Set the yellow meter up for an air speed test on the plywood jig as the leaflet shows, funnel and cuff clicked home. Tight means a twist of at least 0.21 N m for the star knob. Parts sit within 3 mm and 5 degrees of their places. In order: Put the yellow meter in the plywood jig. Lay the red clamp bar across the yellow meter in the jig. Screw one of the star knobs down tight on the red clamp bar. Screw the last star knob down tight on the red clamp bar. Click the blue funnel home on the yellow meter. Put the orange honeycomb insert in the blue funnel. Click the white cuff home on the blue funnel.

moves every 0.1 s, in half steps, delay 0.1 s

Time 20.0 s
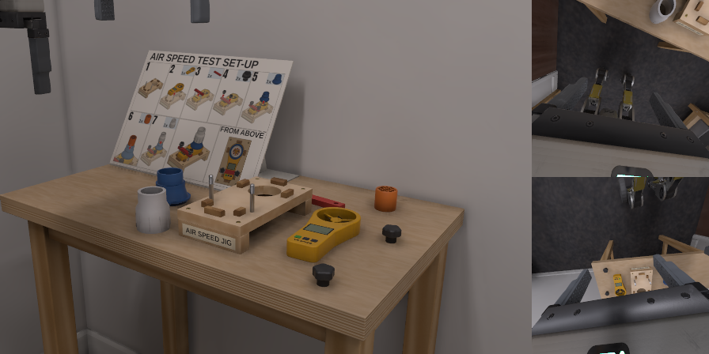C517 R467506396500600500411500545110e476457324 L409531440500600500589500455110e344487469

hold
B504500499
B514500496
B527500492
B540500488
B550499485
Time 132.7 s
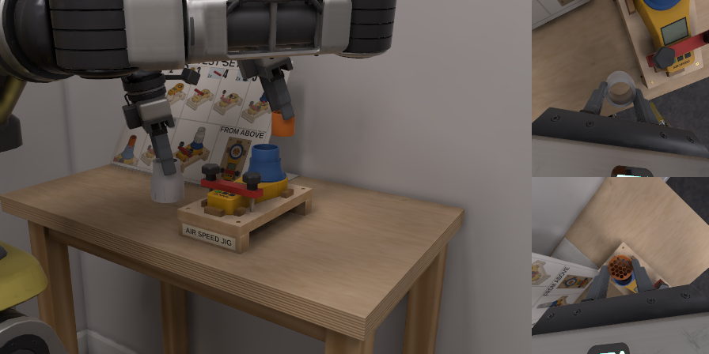C517 R503547488533594512535500406040e524504421 L455570478519598507535500406046e393506524

R484526497
R496516500
R498508500
R500502500
hold
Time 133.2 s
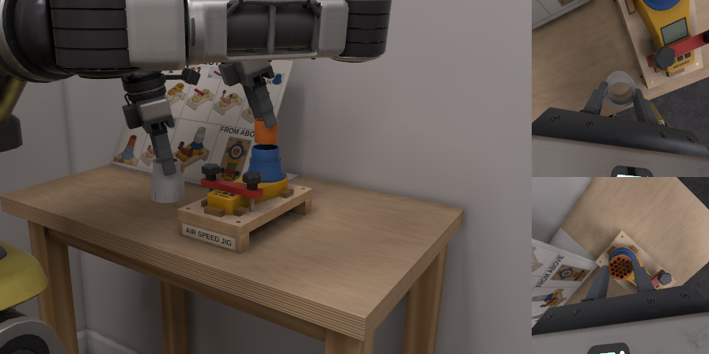C517 R498551487532594512535500406040e523506423 L455570478519598507535500406046e393506524

hold
R500500500
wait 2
R498504500
R498506502
R498510502
R500512500
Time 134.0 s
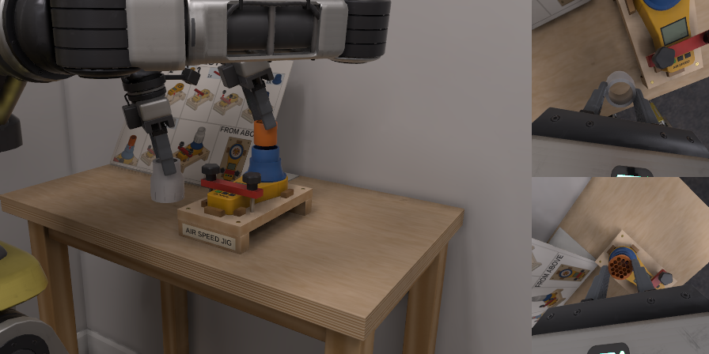C517 R498552488532594512535500406040e523507423 L455570478519598507535500406046e393506524

R500518500
R500524500
R500528500
R500528500
R500522500
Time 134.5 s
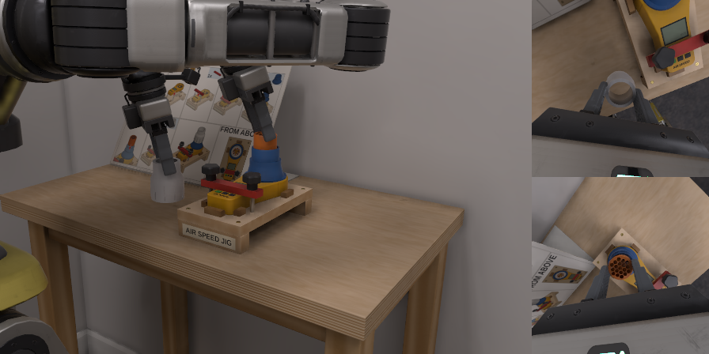C517 R498558488532594512535500406040e523509423 L455570478519598507535500406046e393506524

R500514500
hold
R500502498
hold
R500502500
hold
R500502500
hold
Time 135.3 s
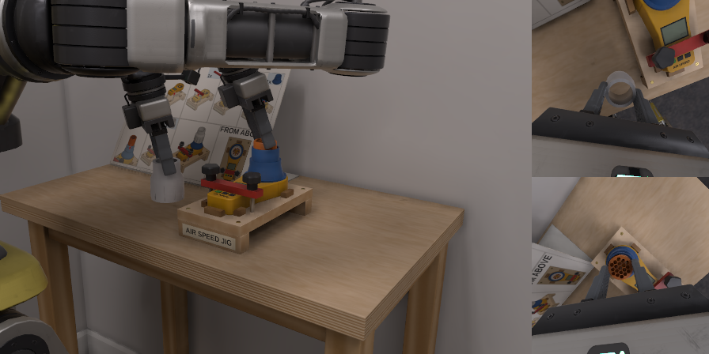C517 R498560488532594512535500406040e523511423 L455570478519598507535500406046e393506524

hold
R500502500500500500518
hold
hold
hold
R502490500 L500490500
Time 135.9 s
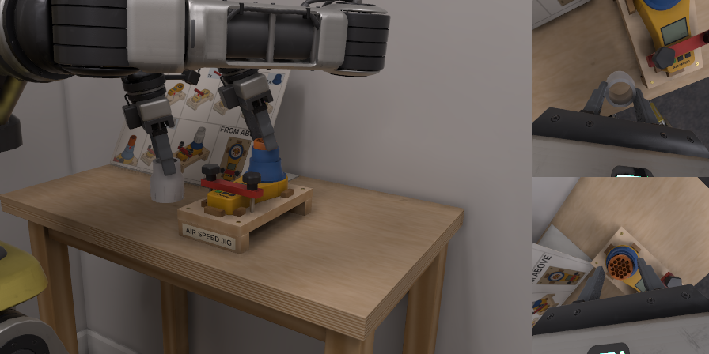C517 R498561488532594512535500406058e523511423 L455570478519598507535500406046e393506524

R504474500500500502500e502480498 L500474498
R526460493498500506500 L506446500
R561452484496500512500 L518414503
R595458475493500516500 L544402509
R613476470493500520500 L578414515
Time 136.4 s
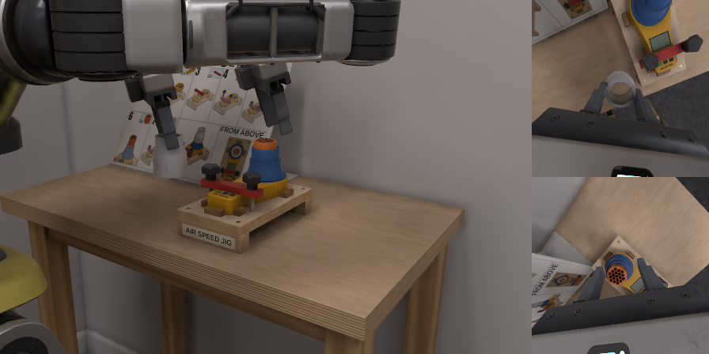C517 R507552485526596510535500406058e525507418 L458556479519598507535500406046e393500523

R621490470491500522540 L603434521
R623494470491500522540 L615448526
R619494470491500522540 L617458528
R615498470493500520519 L619466526
R593506475493500516500 L599484521
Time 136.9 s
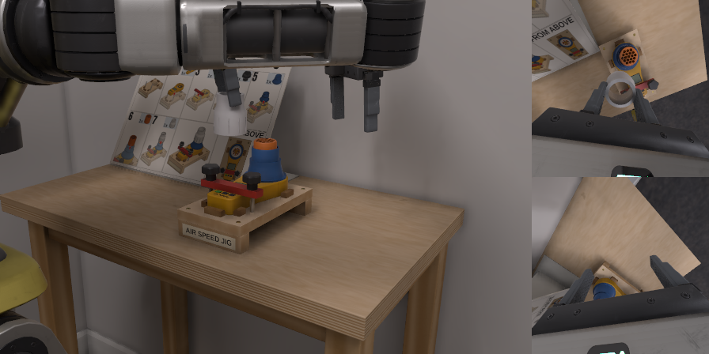C517 R538549477506600502535500406110e528507405 L486541485518598507535500406046e408493513

R557518484496500510500 L566510514
R524518495 L532526509502500496500
L512524506
L504514502
R500500500
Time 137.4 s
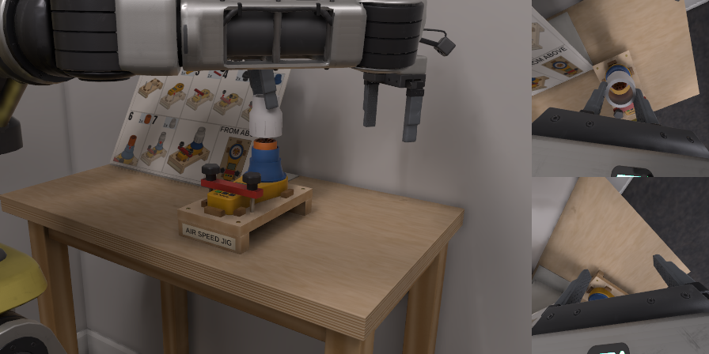C517 R549552474500600500535500406110e528508406 L498543487520598507535500406046e418495503

hold
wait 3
L498502502
L498506502
L498512500
L500516500
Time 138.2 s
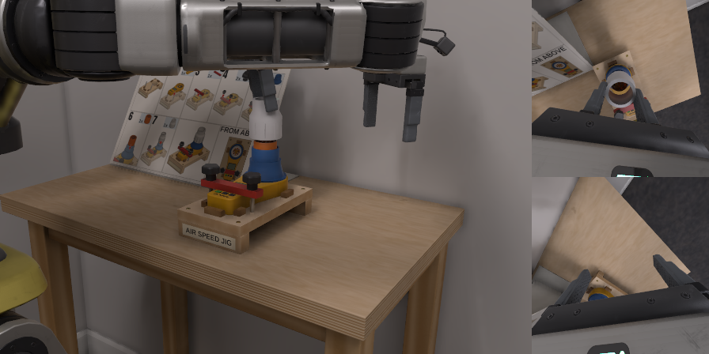C517 R549552474500600500535500406110e528508406 L498544488520598508535500406046e418496504

L500522500
L500528500
L500530500
L500530500
L500526500
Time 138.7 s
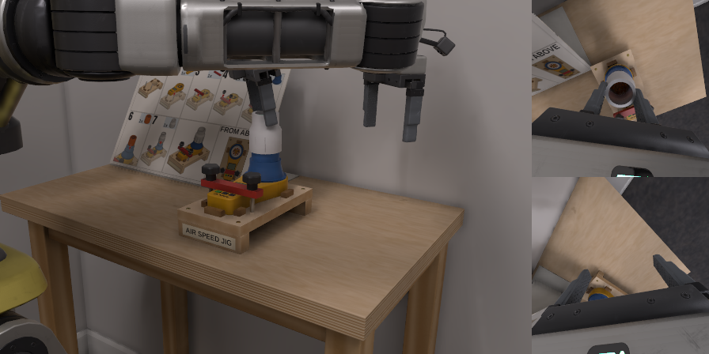C517 R549552474500600500535500406110e528508406 L498551488520598508535500406046e418499504

L500518500
L500514500
L500516500
L500524500500500502500
L500530500
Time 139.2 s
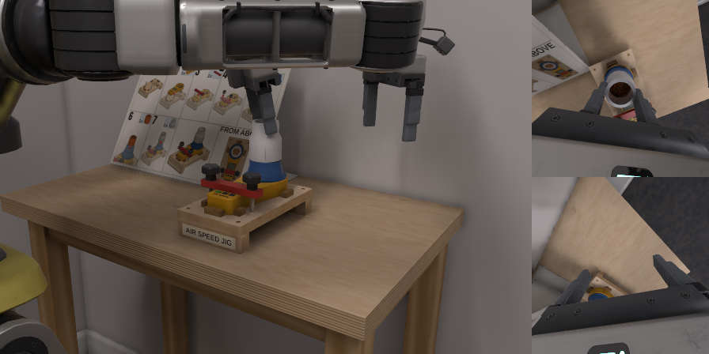C517 R549552474500600500535500406110e528508406 L498554488520598508535500406046e418501505

hold
hold
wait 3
L500534502
L500540502
L500544502
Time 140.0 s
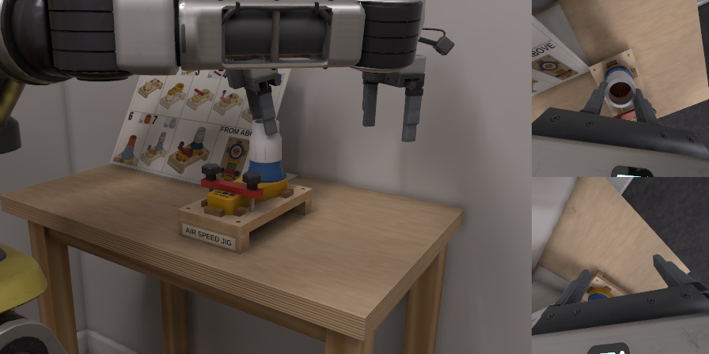C517 R549552474500600500535500406110e528508406 L498554488521598508535500406046e418501505

L498546500
hold
L498548500
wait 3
L498540500
L498532500
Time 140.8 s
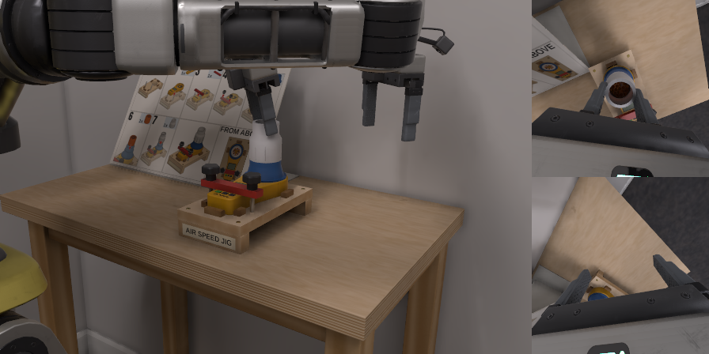C517 R549552474500600500535500406110e528508406 L498554488522597508535500406046e418501505

L498522500
L498512500
L498504500
L498498500
L498496500
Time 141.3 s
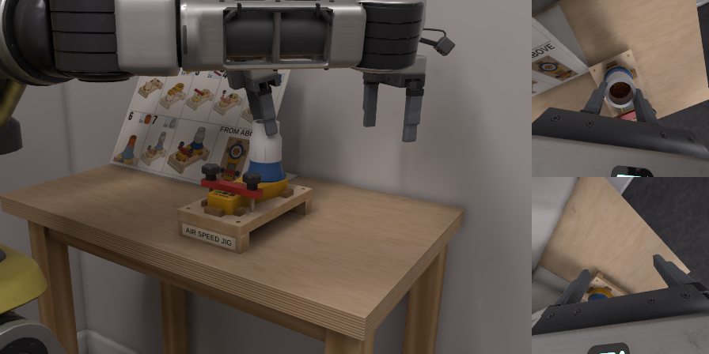C517 R549552474500600500535500406110e528508406 L498554488521597508535500406046e418501505

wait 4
L500500500500500500500
hold
hold
hold
L500500500500500500522
hold
hold
hold
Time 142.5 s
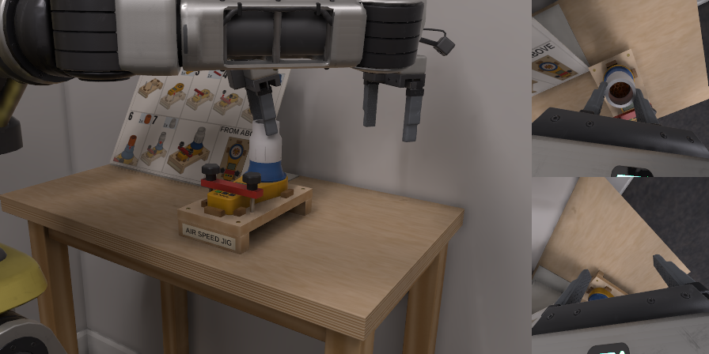C517 R549552474500600500535500406110e528508406 L498554488520598508535500406046e418501505

hold
hold
L498494500
L494480498500500502500
L480464495500500504500
